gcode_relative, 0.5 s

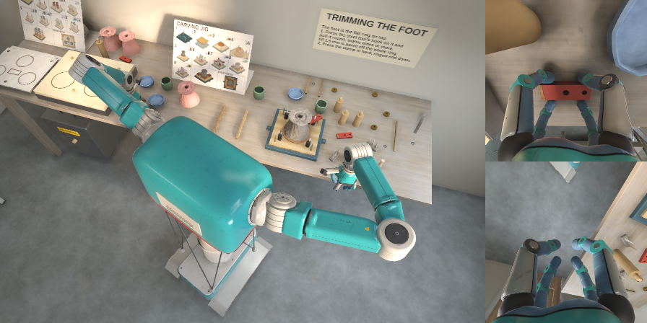R 351 -374 188, 0 0 -100, 100 -7 0, 27, tips 0 -20 123, 21 0 123, 0 20 123, -20 0 123. L 213 677 12, -1 1 -100, 91 -42 -1, 52, tips 0 33 123, 33 0 123, 0 -33 123, -35 0 123. Base. Camera -306 -407 1256, 41 31 -86, 60 -80 0

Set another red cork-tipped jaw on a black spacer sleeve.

T1 G91 G1 X0.0 Y0.0 Z0.0 A0.0 B0.0 C0.0 S27.4
T2 G91 G1 X0.0 Y0.0 Z0.0 A0.0 B0.0 C0.0 S24.0
T2 M100 (thumb) 0.0 -5.4 -3.0
T2 M100 (index) -9.5 0.0 -4.1
T2 M100 (middle) 0.0 9.6 -4.1
T2 M100 (ring) 6.0 0.0 -2.9
